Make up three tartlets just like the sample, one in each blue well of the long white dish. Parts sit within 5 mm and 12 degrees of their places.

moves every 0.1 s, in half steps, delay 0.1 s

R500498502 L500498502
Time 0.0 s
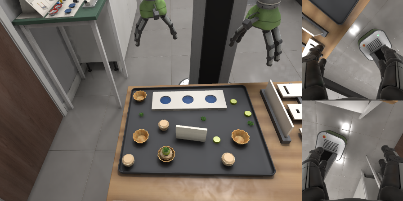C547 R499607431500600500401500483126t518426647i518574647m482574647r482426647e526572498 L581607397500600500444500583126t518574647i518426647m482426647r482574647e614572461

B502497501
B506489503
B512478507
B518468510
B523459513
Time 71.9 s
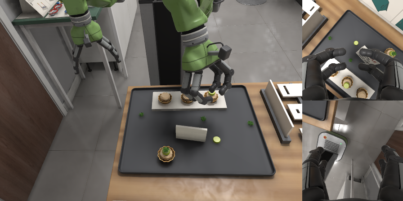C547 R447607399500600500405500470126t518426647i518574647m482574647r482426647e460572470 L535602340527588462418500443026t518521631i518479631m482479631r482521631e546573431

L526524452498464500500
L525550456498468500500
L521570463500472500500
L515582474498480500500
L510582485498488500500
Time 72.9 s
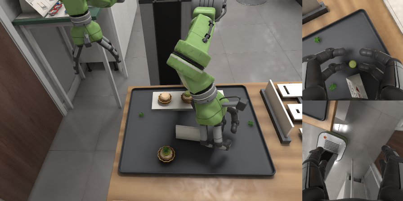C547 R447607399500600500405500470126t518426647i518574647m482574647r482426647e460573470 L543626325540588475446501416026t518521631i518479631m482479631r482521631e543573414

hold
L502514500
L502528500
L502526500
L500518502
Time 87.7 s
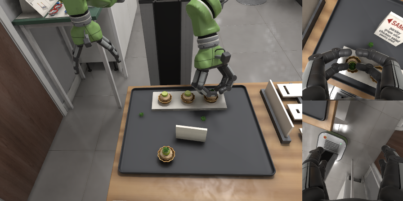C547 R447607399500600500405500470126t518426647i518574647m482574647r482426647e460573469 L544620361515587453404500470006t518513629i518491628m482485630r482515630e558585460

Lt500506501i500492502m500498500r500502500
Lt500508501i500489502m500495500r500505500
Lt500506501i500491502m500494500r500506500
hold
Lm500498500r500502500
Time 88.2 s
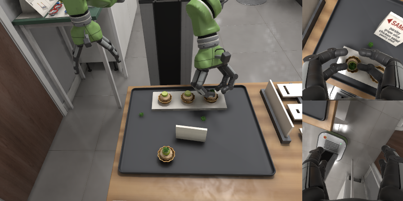C547 R447607399500600500405500470126t518426647i518574647m482574647r482426647e460573469 L544620361515587453404500470024t518520630i518481630m482480630r482520630e558585461

hold
hold
hold
L500486502
L498474498500502500500
L489472481500512500500
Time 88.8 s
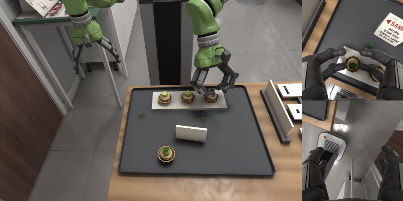C547 R447607399500600500405500470126t518426647i518574647m482574647r482426647e460573469 L543617361514587453404500471025t518521631i518479631m482479630r482521630e558585460

L479482462500522500500
L471494445498530500500
L466510440498534500500
L466526442498532500500
L471538451496528501500
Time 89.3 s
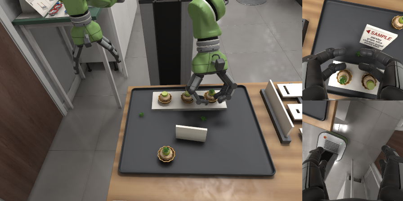C547 R447607399500600500405500470126t518426647i518574647m482574647r482426647e460573469 L536618347503587451400501496025t518521631i518479631m482479630r482521630e555584449

L482540470496520501500
L490534487498510502500
L496518499
hold
L500500502
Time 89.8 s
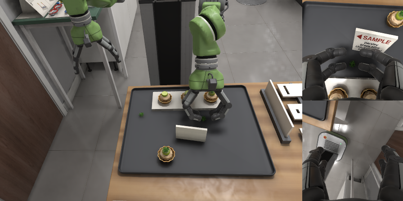C547 R447607399500600500405500470126t518426647i518574647m482574647r482426647e460573469 L533625342497587450400500505025t518521631i518479631m482479630r482521630e555586446

hold
L502502502
L500516500
L500530500
L498528502
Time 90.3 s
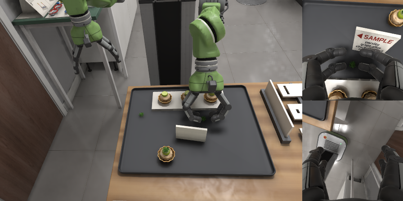C547 R447607399500600500405500470126t518426647i518574647m482574647r482426647e460573469 L533627342497587450400500505025t518521631i518479631m482479630r482521630e555586446

L500518502
L500508502
hold
Lm500500501
hold
Lt500496500i500503500m500502501r500498501
Lt500495500i500505500m500504501r500496501
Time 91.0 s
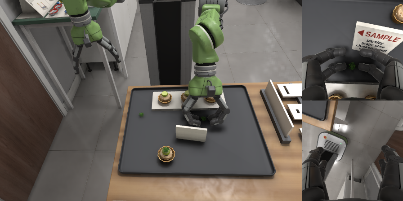C547 R447607399500600500405500470126t518426647i518574647m482574647r482426647e460573469 L532631342497586450400500505024t518520631i518480631m482479630r482521630e555587447

Li500505500m500505500r500495500
Lt500497500i500505500m500505500r500495500
Lt500498500i500504500m500505500r500495500
Lt500498500m500505500r500495500
Lt500502499i500501499m500501499r500499499
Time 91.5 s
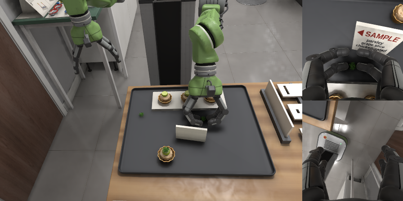C547 R447607399500600500405500470126t518426647i518574647m482574647r482426647e460573469 L532630342497587450400500505011t518514631i518487631m482484631r482516631e555587447

Lt500500499i500503498m500504498r500496498
Li500504497m500505497r500495497
Lt500497499i500505498m500506498r500494498
Li500503499
hold
hold
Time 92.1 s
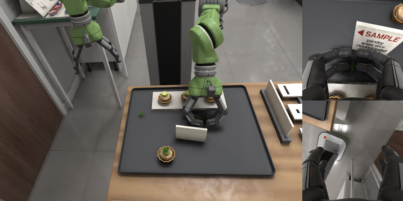C547 R447607399500600500405500470126t518426647i518574647m482574647r482426647e460573469 L532631342497587450400500505005t518513629i518492628m482485630r482515630e555587447

hold
L500500502
L500490502
L501478504500502500500
L496458513500504500500
L488448528500508500500
L476448548500514500500
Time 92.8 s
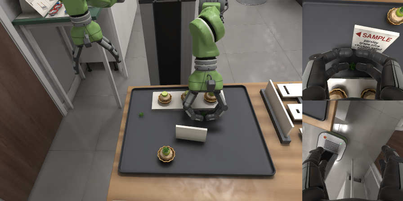C547 R447607399500600500405500470126t518426647i518574647m482574647r482426647e460573469 L531623345496587450400500508005t518513629i518492628m482485630r482515630e555586448

L468454563502518500500
L465468569504520499500
L466482565504520499500
L476496548502516500500
L484502532502510500500
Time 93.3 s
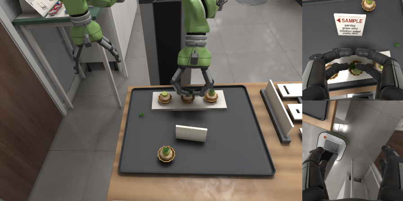C547 R447607399500600500405500470126t518426647i518574647m482574647r482426647e460573469 L523616360488587452403500524005t518513629i518492628m482485630r482515630e557585458

L492504517
hold
hold
hold
L500506502
L500512500
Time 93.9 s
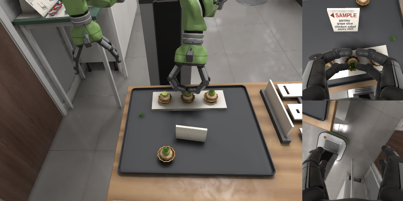C547 R447607399500600500405500470126t518426647i518574647m482574647r482426647e460573469 L522617362488588453403500526005t518513629i518492628m482485630r482515630e558585459

L500514500
L502508502
L502504502
hold
L500498502
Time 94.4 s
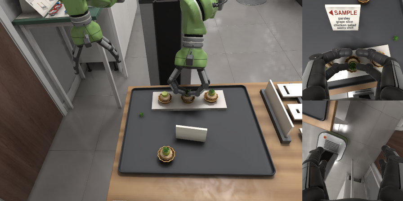C547 R447607399500600500405500470126t518426647i518574647m482574647r482426647e460573469 L522620362488588454403500526005t518513629i518492628m482485630r482515630e558586460

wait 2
Lm500504498
Lt500503501i500496502m500501499r500498499
Lt500506501i500491502m500497500r500503500
Lt500508501i500488502m500494500r500506500
hold
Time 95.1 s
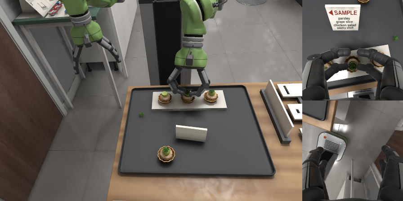C547 R447607399500600500405500470126t518426647i518574647m482574647r482426647e460573469 L522620362488588454403500526014t518517630i518486629m482483630r482517630e558586460

Lt500503501
hold
hold
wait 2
L500486502
L496474501500502500500
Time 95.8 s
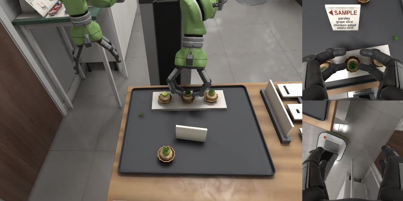C547 R447607399500600500405500470126t518426647i518574647m482574647r482426647e460573469 L522620362488588454403500526026t518521631i518479630m482479630r482521630e558585459

L477470495500508500500
L454478490498516500500
L436488486498524500500
L423498484498528502500
L417504481496528503500
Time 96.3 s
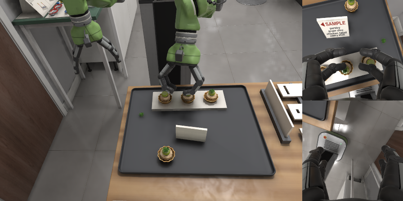C547 R447607399500600500405500470126t518426647i518574647m482574647r482426647e460573469 L513614360483587454407500536026t518521631i518479630m482479630r482521630e555584454

L417510481496528503500
L417516483496530503500
L421522482498530502500
L429526483498526502500
L438530486497522504500
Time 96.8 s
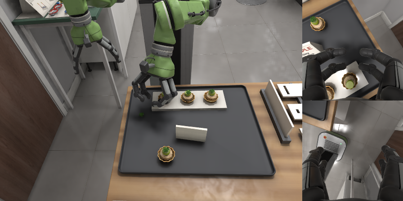C547 R447607399500600500405500470126t518426647i518574647m482574647r482426647e460573469 L491618354471586459419501559026t518521631i518479630m482479630r482521630e548583444

L459530491497516504500
L477526497498508502500
L492514501
hold
hold
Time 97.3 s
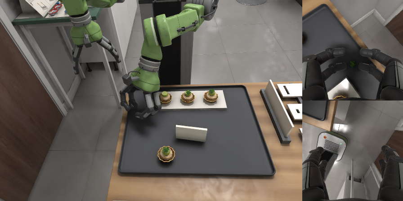C547 R447607399500600500405500470126t518426647i518574647m482574647r482426647e460573470 L481625352465586462427500568026t518521631i518479630m482479630r482521630e544584440

hold
L500516500500502500500
L498530500
L500530500
L500520502
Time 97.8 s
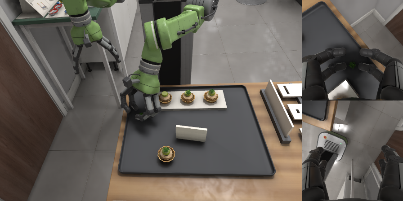C547 R447607399500600500405500470126t518426647i518574647m482574647r482426647e460573469 L480629352465586462427500569026t518521631i518479630m482479630r482521630e544585440

hold
L503502504
Lr500500501
Lm500500501
Lt500496500i500502501m500502501r500498501
Lt500494500i500505501m500504501r500496501
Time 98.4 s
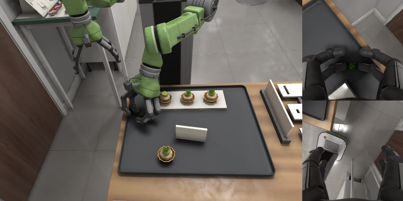C547 R447607399500600500405500470126t518426647i518574647m482574647r482426647e460573469 L480630352464585462427500569025t518521631i518479630m482479630r482521630e544585440

Li500505500m500505500r500495500
Lt500497500i500505500m500505500r500495500
Lt500498500i500504500m500505500r500495500
Lt500498500i500503500m500505500r500496500
Lt500501499i500502499m500502499r500498499
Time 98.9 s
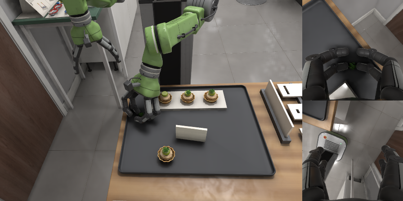C547 R447607399500600500405500470126t518426647i518574647m482574647r482426647e460573469 L480630352465585462427500569012t518515631i518486631m482484631r482516631e544585440

Lt500500498i500504497m500504497r500496497
Lm500505497r500495497
Lt500497499i500505498m500506498r500494498
Li500503499
Li500502500
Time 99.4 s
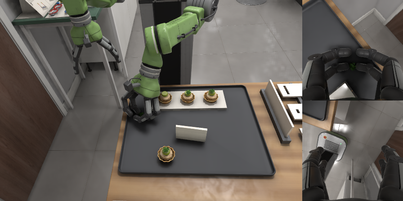C547 R447607399500600500405500470126t518426647i518574647m482574647r482426647e460573469 L480631352465586462427500569007t518513629i518491628m482485630r482515630e544585440

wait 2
L500500502
L500490502
L503476504
L513458508500498500500
L528448516500494500500
L550446530500490500500
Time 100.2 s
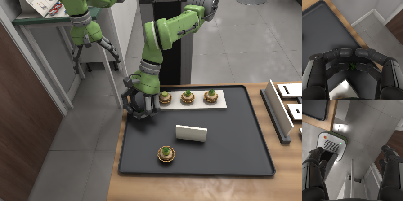C547 R447607399500600500405500470126t518426647i518574647m482574647r482426647e460573469 L481626352465586462427500568004t518512629i518492628m482485630r482515630e544585441

L566454542502488498500
L572468545504486497500
L568482540502486498500
L550496530502490498500
L533504520502494498500
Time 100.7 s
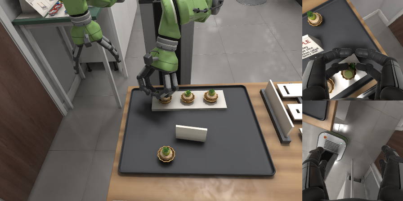C547 R447607399500600500405500470126t518426647i518574647m482574647r482426647e460573469 L497616362469586459420500560004t518512629i518492628m482485630r482515630e552585452

L515504510
hold
L502500502
hold
hold
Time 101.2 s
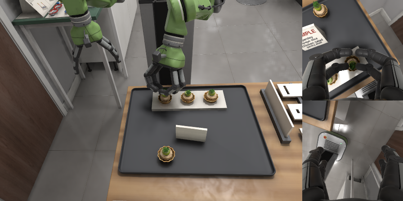C547 R447607399500600500405500470126t518426647i518574647m482574647r482426647e460573469 L502617364471587459418500558004t518512629i518492628m482485630r482515630e554585455

L500498502
L500502502
L498508500
L498512500
L500510502
L502506502
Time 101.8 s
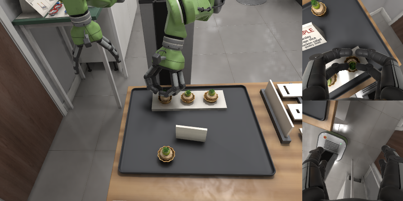C547 R447607399500600500405500470126t518426647i518574647m482574647r482426647e460573469 L501619364471587459418500558004t518512629i518492628m482485630r482515630e554585455

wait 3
Lt500501500i500499500m500504498r500496498
Lt500504501i500494501m500500499r500500499
Lt500507501i500489502m500496500r500504500
Lt500507501i500489502m500494500r500505500
Lt500505501r500505501
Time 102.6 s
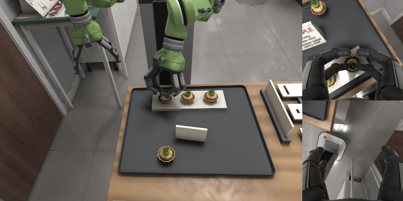C547 R447607399500600500405500470126t518426647i518574647m482574647r482426647e460573469 L501620364471587459418500558016t518517630i518485630m482483630r482517630e554586455

hold
Lr500501500
hold
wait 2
L500486502t500502500i500497500m500498500r500503500
L501470504t500508500i500491500m500492500r500508500
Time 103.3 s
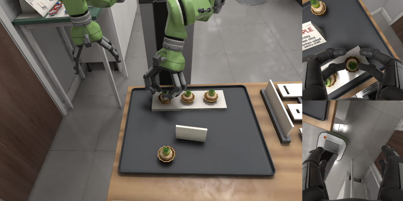C547 R447607399500600500405500470126t518426647i518574647m482574647r482426647e460573469 L501619364471587459418500558025t518521631i518480630m482479630r482521631e554585455

L503452508500498502500t500510501i500490500m500491500r500510500
L508440513498498502500
L516428526496496503500
L523422539496496503500t500501499
L531426552494494503500
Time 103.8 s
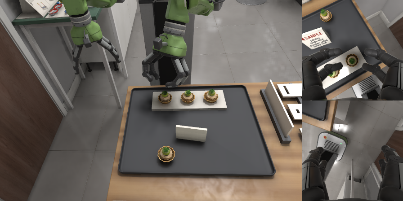C547 R447607399500600500405500470126t518426647i518574647m482574647r482426647e460573469 L504605368471585457417500556045t518531632i518469631m482470630r482531631e556582458

L536438560494492503500
L537452564494492503500
L534466562495494505500
L529486549496494503500
L520500532498496500500e518510532
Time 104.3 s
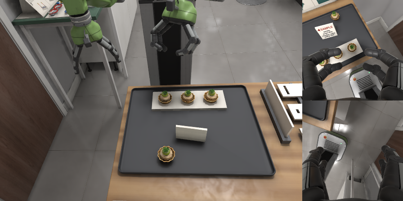C547 R447607399500600500405500470126t518426647i518574647m482574647r482426647e460573469 L512591383470581450414500551046t518531630i518469631m482469630r482531631e564581472

L510502515498498500500e508512513
L503502506
hold
hold
hold
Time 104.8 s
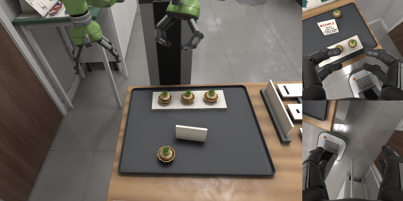C547 R447607399500600500405500470126t518426647i518574647m482574647r482426647e460573469 L514592385471581449413500550046t518531630i518469631m482469630r482531631e565582474

L500498502
hold
hold
hold
hold
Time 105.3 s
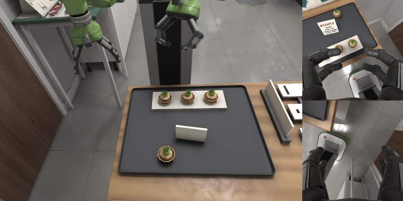C547 R447607399500600500405500470126t518426647i518574647m482574647r482426647e460573469 L514591385471581449413500550046t518531630i518469631m482469630r482531631e565582474

hold
hold
hold
hold
hold
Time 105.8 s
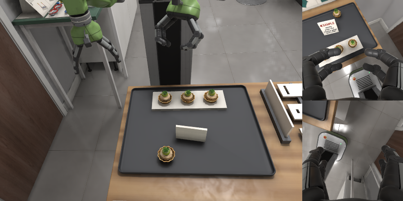C547 R447607399500600500405500470126t518426647i518574647m482574647r482426647e460573469 L514591385471581449413500550046t518531630i518469631m482469630r482531631e565582474

done
